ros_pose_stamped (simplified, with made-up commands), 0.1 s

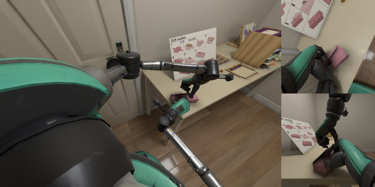R 490 162 53, 74 41 -53, 66 -55 50, 6, tips 16 32 124, 16 62 126, 6 44 75, -9 40 66, -22 39 60. L 540 134 60, -28 -5 -96, -74 -62 25, 14, tips 17 -26 106, 17 -67 107, 6 -43 74, -10 -40 66, -22 -39 60. Base. Head 45 45. Camera 101 57 515, 43 50 -75, 70 -71 -7
right_pose: {position: {x: 0.4903, y: 0.1622, z: 0.0531}, orientation: {x: 0.737, y: 0.473, z: 0.482, w: 0.033}}
right_gripper: {position: 0.0058}
right_thumb: {thumb_x: 0.0155, thumb_y: 0.0320, thumb_z: 0.1244}
right_index: {index_x: 0.0156, index_y: 0.0618, index_z: 0.1255}
right_middle: {middle_x: 0.0063, middle_y: 0.0438, middle_z: 0.0745}
right_ring: {ring_x: -0.0095, ring_y: 0.0400, ring_z: 0.0664}
right_little: {little_x: -0.0215, little_y: 0.0387, little_z: 0.0601}
left_pose: {position: {x: 0.5403, y: 0.1336, z: 0.0595}, orientation: {x: 0.894, y: -0.424, z: -0.117, w: 0.086}}
left_gripper: {position: 0.0143}
left_thumb: {thumb_x: 0.0167, thumb_y: -0.0260, thumb_z: 0.1063}
left_index: {index_x: 0.0173, index_y: -0.0672, index_z: 0.1072}
left_middle: {middle_x: 0.0061, middle_y: -0.0434, middle_z: 0.0741}
left_ring: {ring_x: -0.0097, ring_y: -0.0402, ring_z: 0.0659}
left_little: {little_x: -0.0216, little_y: -0.0393, little_z: 0.0599}
base: {forward: 0.0000, left: 0.0000, turn_left: 0.000}
head: {pan: 0.780, tilt: 0.782}

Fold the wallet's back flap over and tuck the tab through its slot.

right_pose: {position: {x: 0.4915, y: 0.1617, z: 0.0488}, orientation: {x: 0.738, y: 0.474, z: 0.480, w: 0.035}}
right_gripper: {position: 0.0165}
right_thumb: {thumb_x: 0.0095, thumb_y: 0.0218, thumb_z: 0.1256}
right_index: {index_x: 0.0155, index_y: 0.0622, index_z: 0.1256}
right_middle: {middle_x: 0.0063, middle_y: 0.0439, middle_z: 0.0746}
right_ring: {ring_x: -0.0095, ring_y: 0.0401, ring_z: 0.0665}
right_little: {little_x: -0.0214, little_y: 0.0386, little_z: 0.0601}
left_pose: {position: {x: 0.5419, y: 0.1282, z: 0.0522}, orientation: {x: 0.894, y: -0.424, z: -0.118, w: 0.086}}
left_gripper: {position: 0.0138}
left_thumb: {thumb_x: 0.0172, thumb_y: -0.0267, thumb_z: 0.1063}
left_index: {index_x: 0.0173, index_y: -0.0660, index_z: 0.1070}
left_middle: {middle_x: 0.0063, middle_y: -0.0435, middle_z: 0.0745}
left_little: {little_x: -0.0214, little_y: -0.0393, little_z: 0.0591}
head: {pan: 0.778, tilt: 0.781}
